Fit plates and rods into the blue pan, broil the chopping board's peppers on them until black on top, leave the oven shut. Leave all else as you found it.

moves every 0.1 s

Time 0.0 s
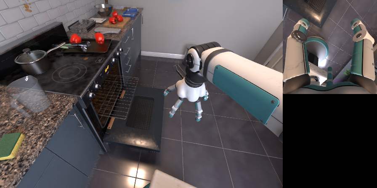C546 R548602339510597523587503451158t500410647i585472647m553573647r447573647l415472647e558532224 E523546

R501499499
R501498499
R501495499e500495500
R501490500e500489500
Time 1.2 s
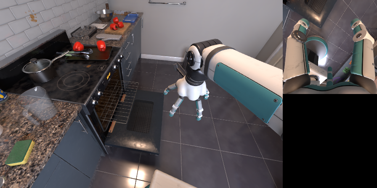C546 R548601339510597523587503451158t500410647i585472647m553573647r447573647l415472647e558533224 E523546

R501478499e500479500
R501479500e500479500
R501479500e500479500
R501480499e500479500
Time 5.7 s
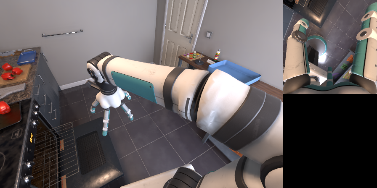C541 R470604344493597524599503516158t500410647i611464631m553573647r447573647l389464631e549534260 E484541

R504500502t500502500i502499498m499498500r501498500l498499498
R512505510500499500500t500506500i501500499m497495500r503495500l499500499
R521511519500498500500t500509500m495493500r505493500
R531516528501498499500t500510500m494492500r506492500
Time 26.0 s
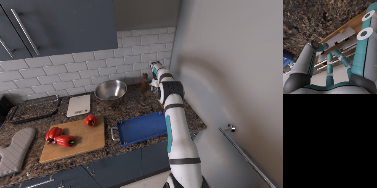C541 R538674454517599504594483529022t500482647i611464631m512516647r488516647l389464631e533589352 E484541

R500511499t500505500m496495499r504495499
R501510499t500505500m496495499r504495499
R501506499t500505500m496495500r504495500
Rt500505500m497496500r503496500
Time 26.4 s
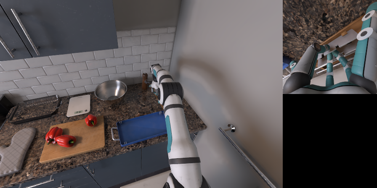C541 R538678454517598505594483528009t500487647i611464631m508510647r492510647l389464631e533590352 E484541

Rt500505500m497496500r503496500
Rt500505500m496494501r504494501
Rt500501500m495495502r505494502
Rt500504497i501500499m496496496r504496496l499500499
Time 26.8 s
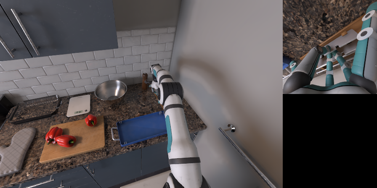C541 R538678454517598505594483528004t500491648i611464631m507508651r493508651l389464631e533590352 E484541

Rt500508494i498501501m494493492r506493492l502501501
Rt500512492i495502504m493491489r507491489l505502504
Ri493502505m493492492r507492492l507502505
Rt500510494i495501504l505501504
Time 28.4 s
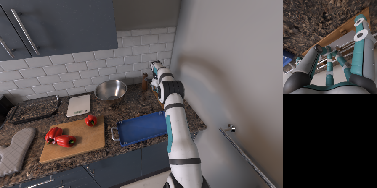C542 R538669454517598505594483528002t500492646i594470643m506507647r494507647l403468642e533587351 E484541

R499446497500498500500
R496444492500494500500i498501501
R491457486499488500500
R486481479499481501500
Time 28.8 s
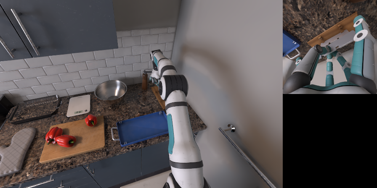C541 R535650450516599507590483541002t500492646i592470644m506507647r494507647l403468642e532576346 E484541

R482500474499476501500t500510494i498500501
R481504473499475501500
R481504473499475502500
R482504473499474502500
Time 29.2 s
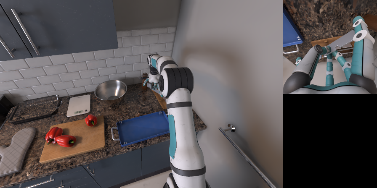C541 R526652439510599510568485571002t500492646i590470645m506507647r494507647l403468642e531563336 E484541

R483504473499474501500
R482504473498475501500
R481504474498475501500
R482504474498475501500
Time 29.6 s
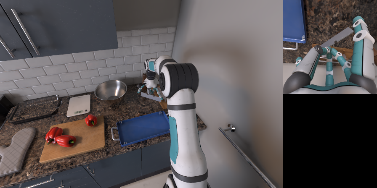C541 R518654428505599512537487592000t500495645i590470645m506505646r494505646l403468642e529555328 E484541

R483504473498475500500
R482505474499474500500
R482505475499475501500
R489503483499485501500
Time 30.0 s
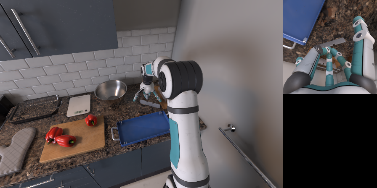C541 R510657418501599511501489599000t500495645i590470645m506505646r494505646l403468642e528550321 E484541

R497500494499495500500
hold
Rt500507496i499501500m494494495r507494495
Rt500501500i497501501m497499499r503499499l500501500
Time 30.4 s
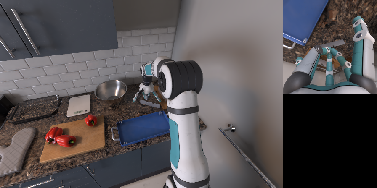C541 R510657417501599510500490599000t500495645i589471645m506505646r494505646l403468642e527549321 E484541

R503501501500502500500t500499500i500500499m498500499r502500499l498499498
R507509508498508500500t500494501i508497496m501504500r499504500l493498495
R513519516495514501500t500488501i518494489m505509500r495509500l485495488
R518527523493520502500t500486501i518494489m506511500r494511500l486496489
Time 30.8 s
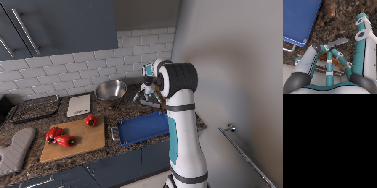C541 R513662422501600505515495599011t500486646i599467640m509510646r491510646l397467638e528554327 E484541

R520530524494522502500t500489501i517495487
R516526518496517501500l495498496
R509518509498510501500
R503508502l496498497
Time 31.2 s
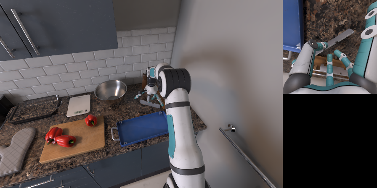C541 R519673428500600499536501593027t500478647i612464629m513517646r487517646l392465634e529565337 E484541

Rl496499496
R500498499500500500500l496499496
hold
hold
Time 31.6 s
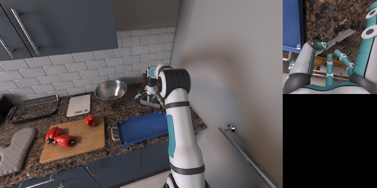C541 R519673429500600498536502593027t500478647i613464629m513517646r487517646l388464630e529565338 E484541

hold
R501499499
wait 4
R501500500
hold
hold
hold
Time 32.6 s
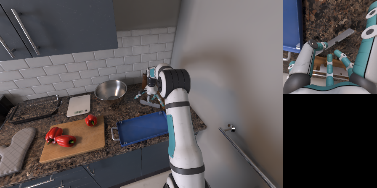C541 R519673429500600499536502593027t500478647i613464629m513517646r487517646l388464629e530566338 E484541

R500506499501500500500
R500513499
R500516498
R500515499
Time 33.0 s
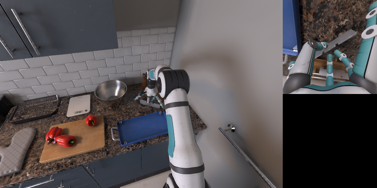C541 R519678429500600499536501593027t500478647i613464629m513517647r487517646l388464629e529567339 E484541

R500509499
R501502499
hold
R501499499
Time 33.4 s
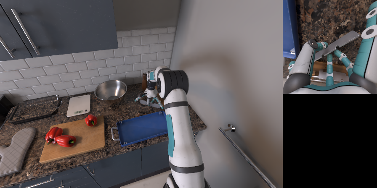C541 R519680429500600499536501593027t500478647i613464629m513517646r487517646l388463629e529568340 E484541

Rt500502500m499499500r501499500
Rt500505500m497496500r503497500
Rt500505500
Rt500505500m497496500r503496500
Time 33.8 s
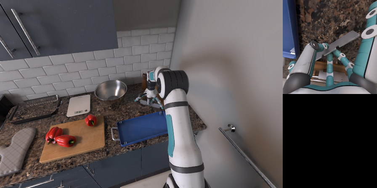C541 R519680429500600499536501593020t500482647i613464629m511514647r489515647l388463629e529568340 E484541

Rt500505500m497496500r503496500
Rt500505500m497496500r503496500
Rt500505500m497496500r503496500
Rt500505500m496496500r503496500
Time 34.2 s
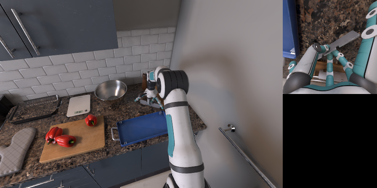C541 R519680429500600499536501593009t500488647i613464629m508510647r492511647l388464629e529568340 E484541

Rt500505500m496496500r503496500
Rt500506500m496495500r503495500
Rt500501500m495494502r504494501
Rt500502499m498497498r505495501
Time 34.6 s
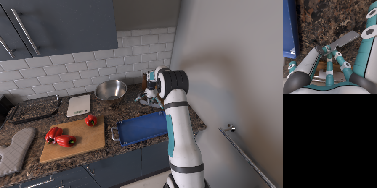C541 R519680429500600499536501593004t500491648i613464629m506508651r493508650l388463629e529568340 E484541

Rt500506496i498500502m495494494r505495495l501500501
Rt500511493i496501504m493492490r507493491l505502504
Rt500514492i494502505m492490491r508491490l506502505
Rt500512493i494502505r507491492l506502505
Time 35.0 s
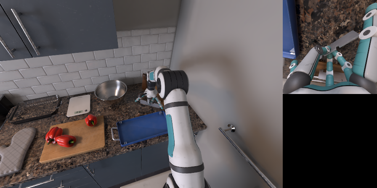C541 R519681429500600499536501593002t500492647i608465633m506507648r494508648l392465633e529568340 E484541

Ri494502505r507491493l506502505
Ri494502505l506502505
Ri494502504l506502504
R501497499i494502504l506502504
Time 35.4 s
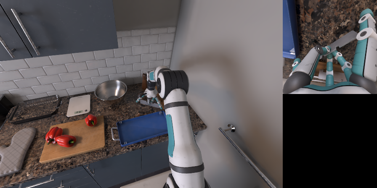C541 R519681429500600499536501593002t500492647i601467638m506507648r494508647l399467638e529568340 E484541

R501493499i494502504l506502504
R500487499i493502504l507502504
R500483499500500501500i493502504r507492494l507502504
R501480499i494502503l506502503
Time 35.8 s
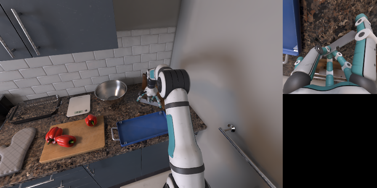C541 R518675429499600499536501593002t500493647i594469643m506507648r494508647l407470643e529566339 E484541

R501480499i494502503l505502503
R501481500
R501489499
R501495499
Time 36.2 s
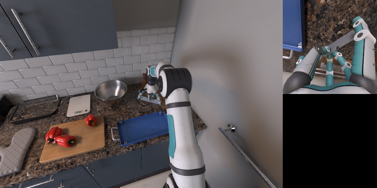C541 R519670429499600499536501593002t500493647i589471645m506507648r494508647l410471645e530564337 E484541

hold
hold
R499492497500497500500
R496486493501493500500t500512493m491490492r506493495
R490488485501486500500
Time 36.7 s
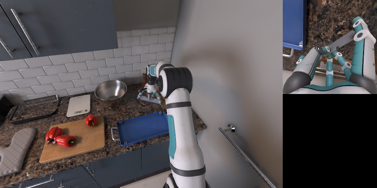C541 R518667428499600500531501595002t500493647i589471645m506508648r494508648l411471645e530562335 E484541

R485496477500480500500
R482500474500476500500
R481500473500474500500
R480499472500474500500
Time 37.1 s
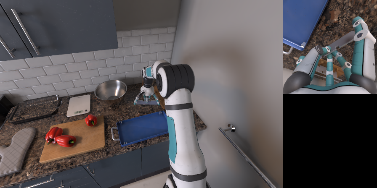C541 R510666417499600500498500600002t500493646i589471645m505508648r493508648l411471645e527556329 E484541

R481499472499474500500
R481500472499474500500
R481500472500474500500
R481500472500474500500
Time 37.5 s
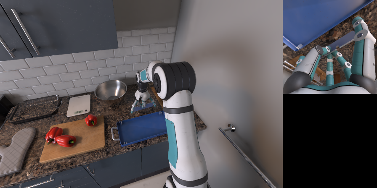C541 R501667406500600499459500591002t500493646i589471645m505508648r493508648l411471645e524551322 E484541

R481499472500473501500
R481500473500474501500
R481500473500474500500
R481500472500474500500
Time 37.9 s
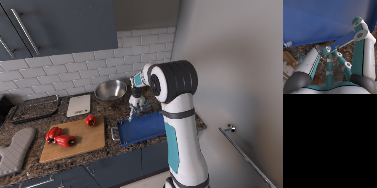C541 R493668394500600500427500568002t500493646i589471645m505508648r493508648l411471645e521547315 E484541

R481499472500474500500
R482500472499474500500
R482500472499474500500
R482500473500474501500m491488491r506494495
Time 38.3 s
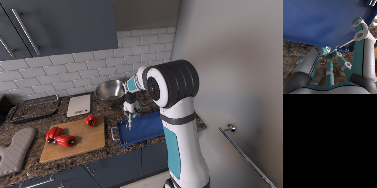C541 R484668382501600499406501535002t500493646i589471645m505508648r493508648l411471645e519544309 E484541

R481499473500474501500
R481499472500473501500
R481499473500474500500
R483500474500476500500t499512493m492489492r508490493
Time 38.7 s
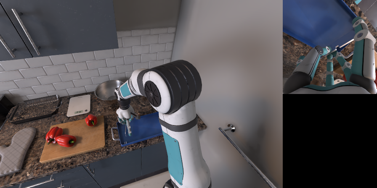C541 R475669371500600500400500495002t500493646i589471645m505508648r493509648l411471645e517542303 E484541

R485501477500478501500
R490504483499484501500
R494506489499490500500
R498505495
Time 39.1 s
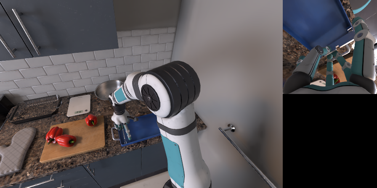C541 R470671363500600499404500470002t500493646i589471645m506508648r493508648l411471645e515541301 E484541

hold
R501498499500500501500
hold
hold
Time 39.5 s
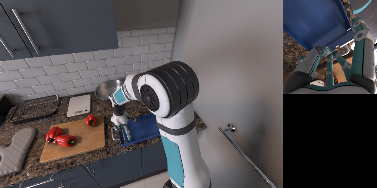C541 R470671363500600499405499469002t500493646i589471645m506508648r493508648l411471645e515541301 E484541

hold
hold
R502500500t499511493m493488492r509491493
R502502500500500499500
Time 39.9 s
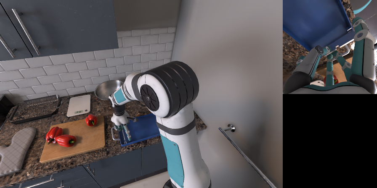C541 R470672363500600499405499469002t500493646i589471645m506508648r494508648l411471645e515541301 E484541

R502503500499500499500
R501504499
R501504499
R501504499
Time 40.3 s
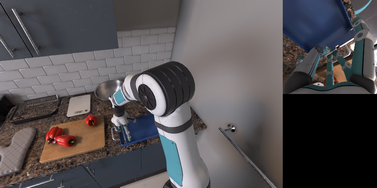C541 R470674363500600498405500469002t500493646i589471645m506508648r494508647l411471645e514542303 E484541

R502504499
R502504499
R501504499
R501504500
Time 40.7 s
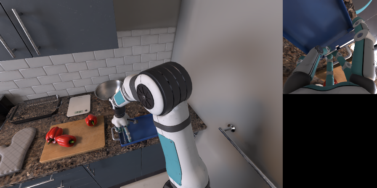C541 R470676363501600498405500469002t500493646i589471645m506508648r494508647l411471645e513543304 E484541

R501504500
R501503499
R501504499
R502504499
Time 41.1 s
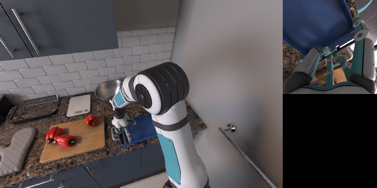C541 R470679363501600498405500469002t500493646i589471645m506508648r494508647l411471645e512544305 E484541

R502502499t499511493m494488492r510491492
R501500499
hold
Rr507491493
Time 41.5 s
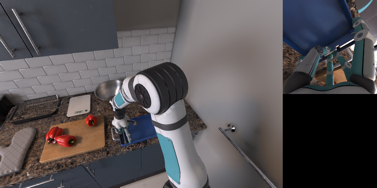C541 R470680363501600498405500470002t500493646i589471645m506508648r494508647l411471645e512544306 E484541

hold
hold
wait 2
Rt500506497m497494497r504495497
Rt500501500m500499500r501500500
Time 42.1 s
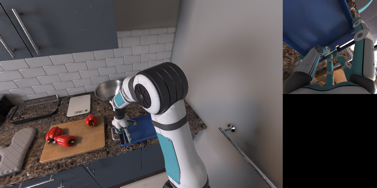C541 R470680363501600498405500470002t500493647i589471645m506508648r494508647l411471645e512544306 E484541

R501497500t500499500m500501500r500501500
R501495500m500501499r500501499
R501488499t500500499m500501499r500501499
R503481501500502500500t500499499m501501499r499501499
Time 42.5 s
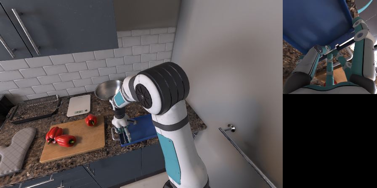C541 R470677363500600498405500469006t500491647i589471645m507509648r493510647l411471645e513543305 E484541

R511479510500510499500t500495499i502500499m503503500r498503500l498499499
R519483520500520500500t500491500i512496493m504506500r496506500l488496493
R525490528500527500500t500489500i516495491m505508499r494508500l484495490
R528496532499531500500i516495490r496506500l483494488
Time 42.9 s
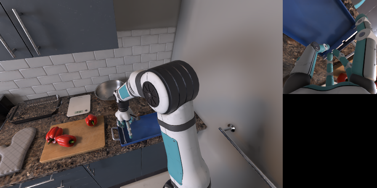C541 R477670371500600498400500495018t500483646i598468640m511514647r490514647l402468640e517542305 E484541

R529498534499533500500t500495500i513496490l488496491
R529498533500533500500i508497493l491497493
R529498533501532500500i506498495
R529498533500532500500l497499497
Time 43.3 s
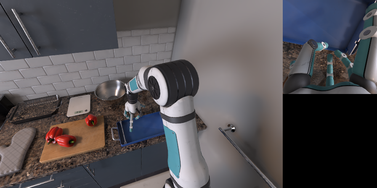C541 R489670386499600497410500543028t500478646i611464631m513518646r487518647l388464630e520545312 E484541

R529499533500533500500
R529499533500533500500
R529498533500532500500
R529498533500532500500
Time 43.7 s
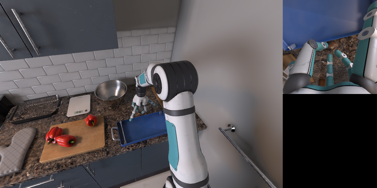C541 R501670400497600497441501581028t500478646i613463630m513518646r487518647l387463629e524550320 E484541

R529498533501533500500
R529498533501533500500
R528498533500532500500
R528498532500532500500
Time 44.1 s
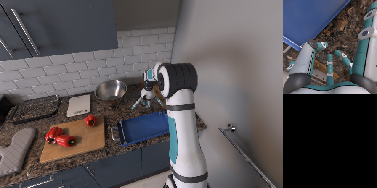C541 R513669415496600499486501599028t500478646i612463630m513518646r487518647l387463629e528555329 E484541

R529499533501533500500
R529498533501533500500
R528498533500532500500
R528498532500532500500
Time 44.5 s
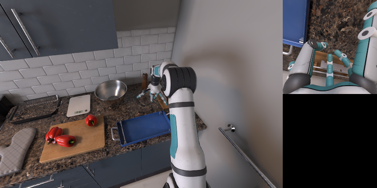C541 R525669430496600500535501594028t500478646i612463630m513518646r487518647l387463629e533563337 E484541

R529499532501533500500
R528498533501533499500
R528498533501533500500
R528499532501532500500
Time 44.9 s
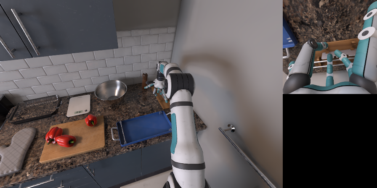C541 R537668444497600502576501566028t500478646i612463630m513518646r487518647l387463629e538575345 E484541

R526499530501529500500
R522499526501526500500
R515502518501519500500
R509505510501511500500
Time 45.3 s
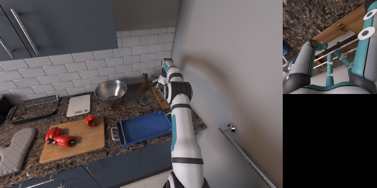C541 R546669456498600504595501533028t500478646i612464630m513518646r487518647l387463629e542590352 E484541

R504504504
R502501500500501500500
R500498499
hold
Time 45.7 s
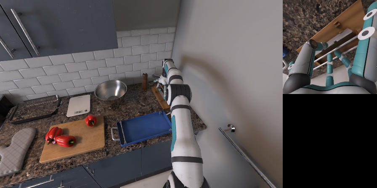C541 R547670457498600504596501529028t500478646i612464630m513518646r487518647l387463629e542593354 E484541

hold
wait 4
R500499498
hold
R500499498
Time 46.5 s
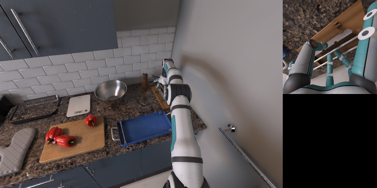C541 R547670457498600504596501529028t500478646i612464630m513518646r487518647l387463629e542593353 E484541

hold
hold
R499504498501500499500t500503500m498498500r502497500
R499509498t500505500m497497500r503495500
R499511498m497497500
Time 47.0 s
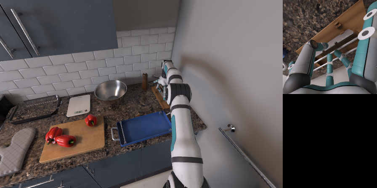C541 R547672457499600505596500529024t500480646i612464630m512517646r488516647l387463629e542592353 E484541

R500512499t500505500m497496500r504495499
R500512499t500505500m497496500r504495499
R501511499m497496500
R501506498t500505500m497496500r503496500
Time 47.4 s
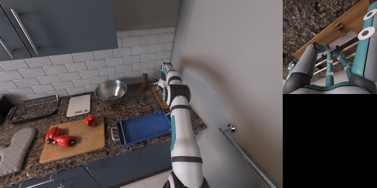C541 R547678457499600505596500529012t500486646i612464630m509512647r493510646l387463629e542594354 E484541

Rt500505500m497496500r503496500
R500498499t500505500m497496500r503496500
Rt500505500m496495499r504495501
Rt500500499m496494500r501499499
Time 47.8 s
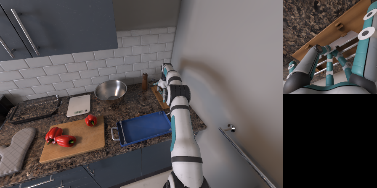C541 R547678457499600505596500529004t500491647i612464630m507509648r494508648l387463629e542595354 E484541

Rt500499499m495493501
Rt500505497m496495498r505494496l501500501
Rt500510496i498501502m495494493r507491495l504501504
Rt500513494i494502505m493492490r509489494l506502505
